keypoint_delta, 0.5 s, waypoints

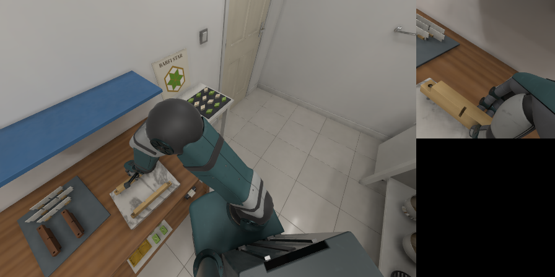R -372 683 255, -18 97 -18, -78 -3 63, 16, tips 16 30 124, 24 62 126, 6 61 124. Base. Camera 753, 0 81 58, 100 0 0

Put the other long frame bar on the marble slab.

R500521501488499509511500490t502511497i499493498m500497499 B500500500
